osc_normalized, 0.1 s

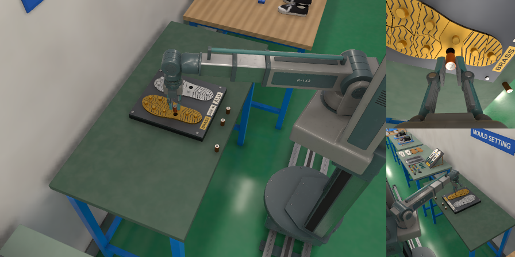R 598 335 943, -1 0 -100, -86 -51 0, 17. Base. Camera -13 1063 2009, 36 -50 -79, -82 -58 -1

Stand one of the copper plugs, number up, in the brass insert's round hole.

[0.000, 0.000, -0.041, 0.000, 0.000, 0.000, 1.00, 0.000, 0.000, 0.000]
